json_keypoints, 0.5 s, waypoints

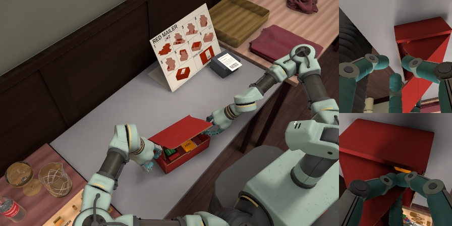R 443 -53 109, 33 47 -82, -87 50 -7, 1, tips 0 -5 146, 6 4 146, -12 8 148. L 417 241 226, 1 -33 -95, 95 29 -9, 20, tips 0 18 146, 16 -9 147, -16 -9 147. Base. Camera -27 481 1185, 48 -35 -81, -59 -80 0
{"right": {"points": [403.0, -109.9, 207.1, 452.2, -58.4, 110.0, 434.0, -48.0, 108.6], "thumb": [0.0, -4.6, 146.4], "index": [5.6, 4.4, 145.5], "middle": [-11.6, 7.6, 148.5]}, "left": {"points": [415.7, 279.9, 339.2, 436.3, 246.6, 224.0, 397.7, 235.0, 227.6], "thumb": [0.0, 18.0, 146.2], "index": [16.1, -9.3, 147.0], "middle": [-15.8, -8.9, 146.8]}, "base": [0.0, 0.0, 0.000]}

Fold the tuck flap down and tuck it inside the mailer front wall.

{"right": {"points": [403.4, -110.4, 206.5, 452.9, -58.8, 109.4, 433.4, -47.7, 108.0], "thumb": [0.0, 8.5, 139.2], "index": [-9.2, -5.1, 135.2], "middle": [7.8, -5.5, 135.3]}, "left": {"points": [439.8, 159.4, 372.8, 452.8, 141.3, 253.1, 414.0, 129.8, 257.6], "thumb": [0.0, 18.6, 146.2], "index": [16.3, -9.8, 146.5], "middle": [-15.7, -8.7, 146.9]}}
